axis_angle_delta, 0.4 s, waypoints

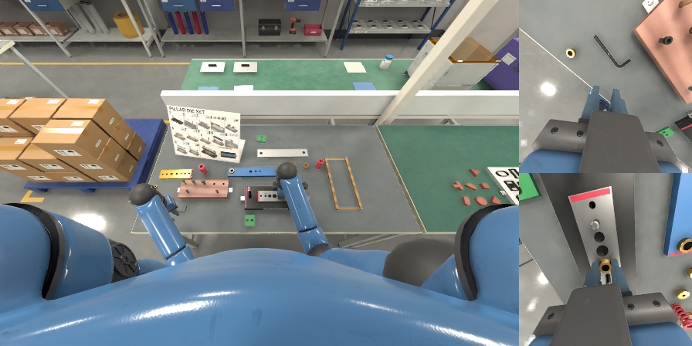R 429 -104 59, 1 0 -100, 100 0 1, 22. L 316 381 99, 0 0 -100, 57 -82 0, 23. Base. Head 0 60. Camera 96 0 848, 50 0 -87, 0 -100 0

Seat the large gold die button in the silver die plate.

right position: 0.0 0.0 0.0; rotation: -0.01 1.00 0.00 0.5; gripper: 3.4
left position: 0.1 0.0 0.0
base: 0.0 0.0 0.0
